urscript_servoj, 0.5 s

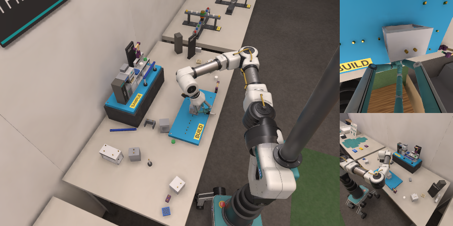R joints 100 97 -98 123 -90 112 -10, 226 -446 54, -40 -14 -91, -72 -57 40, 9, tips 0 6 196, 1 -12 196, 15 3 194. Torso joints 275. Base. Camera 361 344 1084, 6 -60 -80, -100 -6 -3
servoj([1.7456, 1.6877, -1.7110, 2.1467, -1.5651, 1.9525, -0.1716])
rq_move(241)
set_thumb([0.000, 0.006, 0.196])
set_index([0.001, -0.012, 0.196])
set_middle([0.015, 0.003, 0.194])
set_torso([0.275])
set_base([0.000, 0.000, 0.0000])

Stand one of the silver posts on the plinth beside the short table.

servoj([1.7719, 1.7174, -1.6622, 2.1727, -1.5373, 1.9935, -0.2327])
rq_move(255)
set_thumb([0.000, -0.004, 0.199])
set_index([0.007, 0.001, 0.200])
set_middle([-0.003, 0.003, 0.200])
set_base([0.000, 0.000, -0.0001])
